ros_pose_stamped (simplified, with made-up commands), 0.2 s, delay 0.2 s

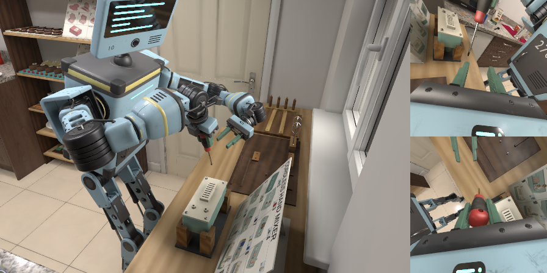R 448 -131 268, 6 41 -91, 95 -32 -8, 33. L 476 23 183, -46 -81 -36, -88 40 24, 42. Base. Camera 714 -910 760, -28 82 -50, 94 33 2
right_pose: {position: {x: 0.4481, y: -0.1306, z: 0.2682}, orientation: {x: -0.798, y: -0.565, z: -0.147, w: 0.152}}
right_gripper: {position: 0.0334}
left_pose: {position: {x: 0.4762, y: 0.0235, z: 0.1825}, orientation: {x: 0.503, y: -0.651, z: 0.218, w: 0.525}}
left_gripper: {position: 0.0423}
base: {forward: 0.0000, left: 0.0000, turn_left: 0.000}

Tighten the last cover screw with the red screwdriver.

right_pose: {position: {x: 0.4544, y: -0.1429, z: 0.2850}, orientation: {x: -0.534, y: -0.834, z: -0.127, w: 0.059}}
right_gripper: {position: 0.0005}
left_pose: {position: {x: 0.4764, y: 0.0236, z: 0.1825}, orientation: {x: 0.503, y: -0.651, z: 0.217, w: 0.525}}
base: {forward: 0.0000, left: -0.0002, turn_left: 0.000}
